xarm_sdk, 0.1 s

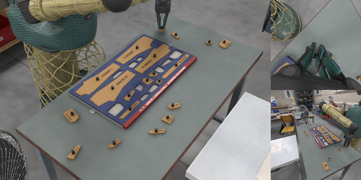R 499 249 38, 1 0 -100, 89 46 0, 11. Base. Camera 1214 -1047 996, -40 58 -71, 83 56 -1
arm.set_servo_cartesian([499.1, 249.4, 38.0, 179.7, 0.1, 117.5])
arm.set_gripper_position(81)
base.move(0.0, 0.0, 0.0)

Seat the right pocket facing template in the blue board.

arm.set_servo_cartesian([503.4, 238.0, 56.7, 179.7, 0.1, 113.7])
arm.set_gripper_position(2)
